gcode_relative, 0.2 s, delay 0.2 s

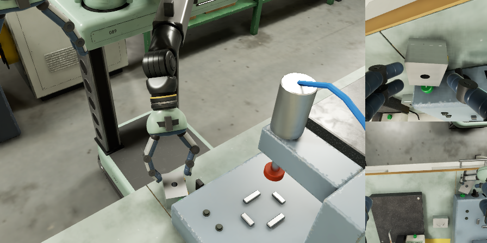R 491 -489 377, 1 0 -100, 0 100 0, 126, tips 0 -75 146, 12 74 147, -12 74 147. L 595 -300 57, 54 -24 -81, 40 92 0, 52, tips 0 34 145, 12 -35 146, -12 -35 146. Camera 1018 -574 686, -60 42 -68, 58 82 0

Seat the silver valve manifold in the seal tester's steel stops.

T2 G91 G1 X1.9 Y-0.1 Z-3.6 A0.0 B0.0 C0.0 S59.4
